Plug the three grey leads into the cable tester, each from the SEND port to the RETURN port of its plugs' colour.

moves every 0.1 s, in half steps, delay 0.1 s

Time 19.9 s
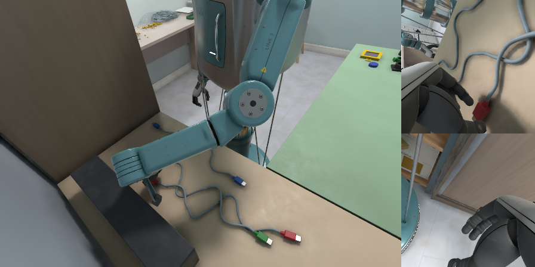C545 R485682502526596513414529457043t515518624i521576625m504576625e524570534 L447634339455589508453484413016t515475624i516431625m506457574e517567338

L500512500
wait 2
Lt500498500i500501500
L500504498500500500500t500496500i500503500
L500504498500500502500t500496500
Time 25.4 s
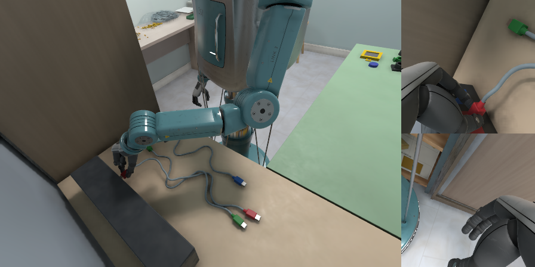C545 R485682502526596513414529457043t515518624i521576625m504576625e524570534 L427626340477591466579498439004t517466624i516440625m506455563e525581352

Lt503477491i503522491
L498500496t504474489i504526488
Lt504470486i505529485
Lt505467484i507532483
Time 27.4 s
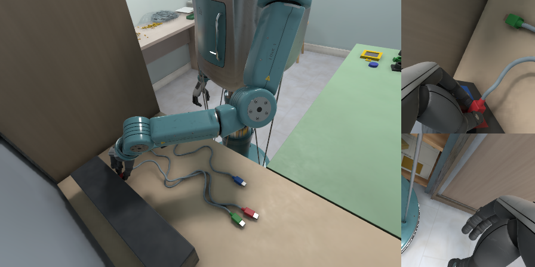C545 R486682503526596513414529457043t515518624i521576625m504576625e524570535 L426626337475592468576498435002t518464623i516439625m506455563e523578349

L498500504498490502500
L498500504
L498498502
L498498500500498500500
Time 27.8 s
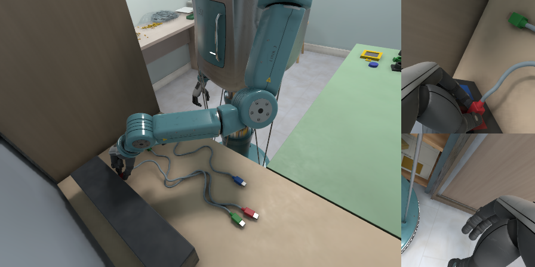C545 R485682502526596513414529457043t515518624i521576625m504576625e524570534 L426626338476591466579498439002t516464623i516439625m506455563e524580351

hold
Lt505469485i507532484
Lt502486495i503514495
L498500502t500501500i500499500
L498500502498500502500
L500500502t500501500i499498500
L500492500t500500499i500498500
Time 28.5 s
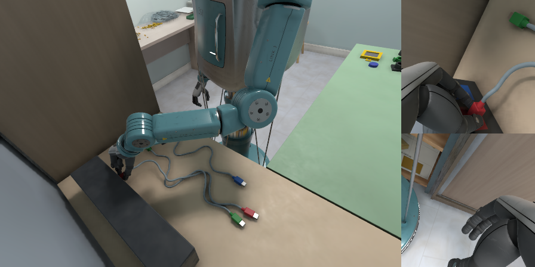C545 R485682502526596513414529457043t515518624i521576625m504576625e524570534 L426626338476591466579498439006t516467624i516438625m506455563e524580351

L500480500t500503499i500496500m500500501
L500460500t500512500i500490500m500500502
L502444500t499518501i499485500m500501507
L500436500502500498500t500514501m500502508
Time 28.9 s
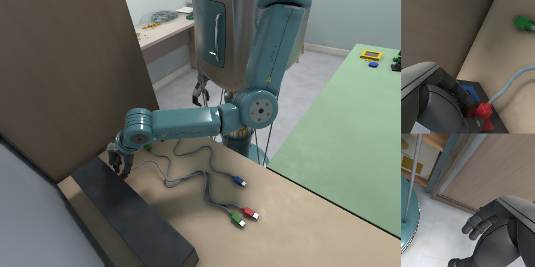C545 R485682502526596513414529457043t515518624i521576625m504576625e524570534 L425621338476591465579498439012t516471623i516433625m506455563e524579350

L500434500i500494500m500501507
L500446498m500500505
L500464500
L498482500
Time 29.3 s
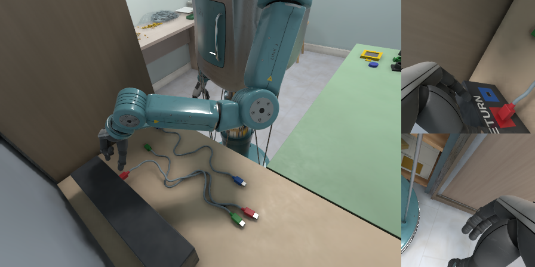C545 R485682502526596513414529457043t515518624i521576625m504576625e524570534 L426608338477591466579498439031t515485624i515421625m506457572e523577347

hold
L500500500m500500501
hold
hold
R500508500e502508496 L500510500e503504492
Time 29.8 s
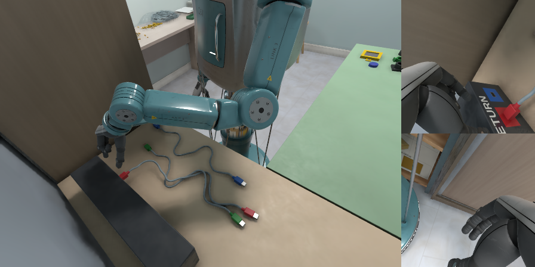C545 R485682502526596513414529457043t515518624i521576625m504576625e524570534 L426606338477591466579498439031t515486624i515421625m506457574e523576346

R500524500e505522490 L500526500e506512476
R500538500e505536488 L500542500e507520467
R500542498e505540488 L500544500e505524464
R500536498e505536490 L500534500e503524466
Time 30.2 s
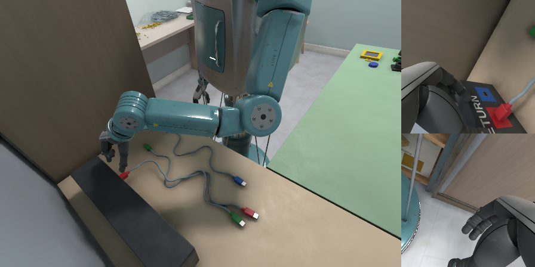C545 R486688503526596513415530457043t515518624i521576625m504576625e525575533 L426612338477591466579497439031t515485624i515421625m506457574e524579342

R498522500e505524492 L500520500e503510470
L500504500e502496480
hold
hold
